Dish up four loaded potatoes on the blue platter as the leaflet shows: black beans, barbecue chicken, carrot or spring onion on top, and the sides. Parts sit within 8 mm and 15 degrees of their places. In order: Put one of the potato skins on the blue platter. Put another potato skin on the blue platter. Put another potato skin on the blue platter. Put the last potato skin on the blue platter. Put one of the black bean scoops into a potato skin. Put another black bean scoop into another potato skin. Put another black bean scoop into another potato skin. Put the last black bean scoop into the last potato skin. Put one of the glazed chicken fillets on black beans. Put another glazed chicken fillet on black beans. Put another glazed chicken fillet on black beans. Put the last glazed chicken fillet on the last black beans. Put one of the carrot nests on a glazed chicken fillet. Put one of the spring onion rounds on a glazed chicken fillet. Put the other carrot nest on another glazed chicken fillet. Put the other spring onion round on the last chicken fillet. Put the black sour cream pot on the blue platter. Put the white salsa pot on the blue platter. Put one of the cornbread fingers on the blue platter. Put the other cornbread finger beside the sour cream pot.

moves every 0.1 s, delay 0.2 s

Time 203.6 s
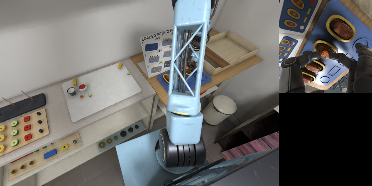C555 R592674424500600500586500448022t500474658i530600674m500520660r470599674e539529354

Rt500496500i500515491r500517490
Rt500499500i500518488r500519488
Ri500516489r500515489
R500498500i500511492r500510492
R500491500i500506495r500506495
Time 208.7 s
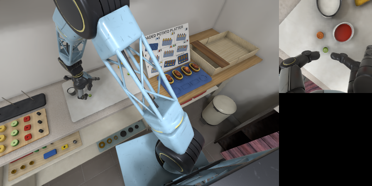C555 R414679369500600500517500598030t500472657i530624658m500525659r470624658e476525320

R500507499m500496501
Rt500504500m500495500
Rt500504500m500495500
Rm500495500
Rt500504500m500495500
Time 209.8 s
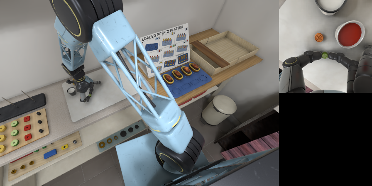C555 R414687369500600500517500598015t500478657i530621661m500516659r470621661e473529323

R503472501500501500500t500502500
R510466503500503500500i500502498m500496499r500502498e521483491
R525467507500509500500
R541474512499515500500
R551483514499518500500
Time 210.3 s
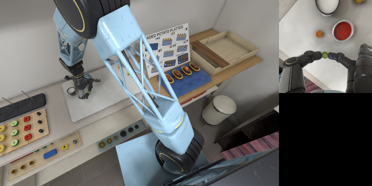C555 R417675370500600501520499598015t500478658i530612667m500516660r470612667e482521318

R554490515499518500500t500503499m500496498
R554495515500519499500i500504497r500504497
R555497516500519499500i500503498m500495498r500503498
R554498515500519499500t500504498i500502498m500494497r500502498
R555498516500519500500i500501499r500501499
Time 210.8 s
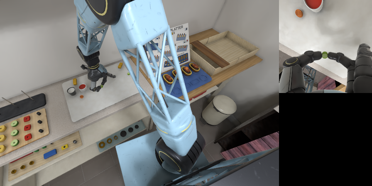C555 R443668377500600500551500586014t500478658i530611668m500516660r470611668e495514315

R555498516500519500500i500499500r500499500
R555498516500519499500t500503499i500495503r500495503
R555498516500519499500i500494504r500494504
R554497515500519500500i500493504r500493504
R555497515500519500500
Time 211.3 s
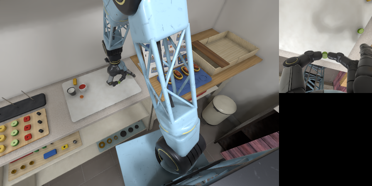C555 R469667385500600500575500566014t500479658i530611668m500516660r470610668e503511315

R555498516500519499500
R554498516500519499500i500496502r500496502
R554498515500519499500
R555497515500519499500
R555498516500519499500
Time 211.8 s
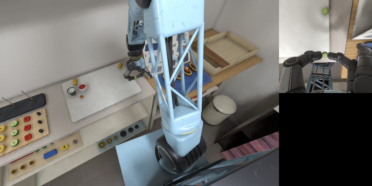C555 R500665394500600500594500533014t500478658i530602673m500516660r470602673e513509317

R555498516500519500500
R555498515500519500500
R555497515500519499500
R554497516500519499500
R554498516500519499500
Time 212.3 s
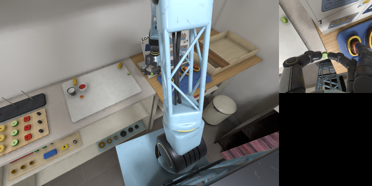C555 R525664401499600500600501503014t500478658i530601674m500516660r470601674e518510322

R555498516500519500500
R555499515500519500500
R554499515501519499500
R548501513501517499500
R539503511500514499500
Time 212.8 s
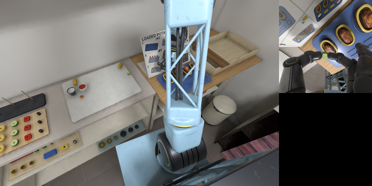C555 R557663409499600499594501465014t500478658i530601674m500515660r470601674e526515333

R528507508500510499500
R518508506500506500500
R509505502i500501499m500496498r500501499
R503502500501501499500t500502499i500505497r500505497
Ri500507496r500507496
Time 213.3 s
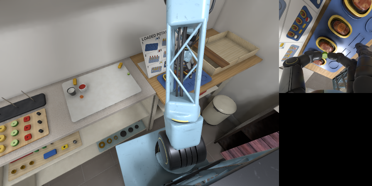C555 R572666414500600499585500448014t500478658i530601674m500515660r470601674e529519340

Ri500507496r500507496
Ri500505497r500505497
hold
hold
R501504500
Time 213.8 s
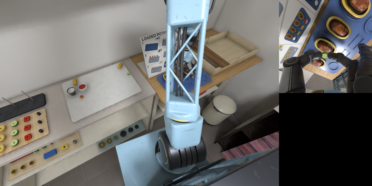C555 R573666414500600500585500447014t500478658i530608669m500516660r470608669e529519340

R502510499
R502515499
R501517499
R500513500
R500509500i500501499m500497499r500501499
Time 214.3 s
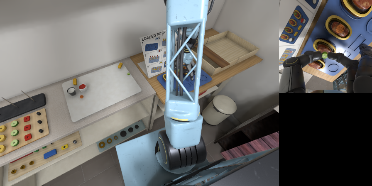C555 R574672414500600500585500447014t500478658i530609669m500516660r470609669e529521343

R500505500500500500500t500501500i500501500m500499500r500501500
Rt500499500i500499500m500501500r500499500
Ri500499501r500499501
Rt500499500
Rt500498500m500501500
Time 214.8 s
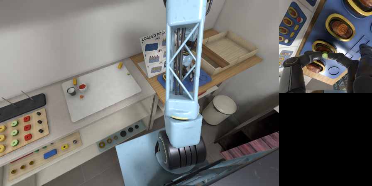C555 R574674414500600500585500447016t500477658i530609669m500517661r470608669e530522345

Rt500496500m500503500
Rt500492501i500505496m500509500r500505496
Rt500495500i500510493m500507500r500510493
Rt500498500i500512491r500512491
Rt500501499i500510492r500510492
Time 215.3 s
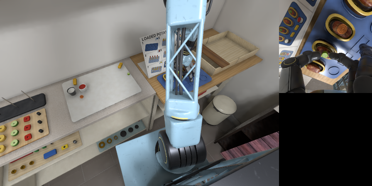C555 R574674414500600500585500447026t500473658i530611667m500522661r470611667e530522345

R500499500i500506495r500506495
R500492500t500501500i500504497r500504497
R499483500
R492475497500498500500i500501499r500501499
R482472495500496500500t500499500m500502499
